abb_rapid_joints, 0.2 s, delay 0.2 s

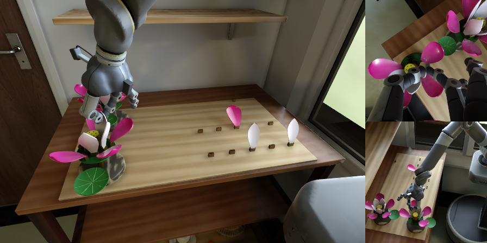R joints -32 33 21 101 -26 30 88, 479 507 185, 20 32 -92, 84 -54 -1, 0, tips 0 -14 175, 30 100 174, 0 8 178, -30 100 173. Torso joints 764. Camera -1 347 488, 81 -10 -57, -11 -99 2
MoveAbsJ [-32.3,33.3,21.5,101.1,-26.0,30.2,88.5], vmax, fine, tool0;
g_MoveTo 0.0;
Set_thumb [0.0,-14.2,175.4];
Set_index [30.3,99.8,174.0];
Set_middle [0.0,8.2,177.9];
Set_ring [-30.3,100.5,173.2];
Set_torso [764.3];

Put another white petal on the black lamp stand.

MoveAbsJ [-32.4,33.4,21.4,101.1,-26.0,30.1,88.5], vmax, fine, tool0;
g_MoveTo 4.5;
Set_thumb [0.0,-17.5,175.5];
Set_index [30.3,99.7,174.1];
Set_middle [0.0,11.7,178.1];
Set_ring [-30.3,100.1,173.4];
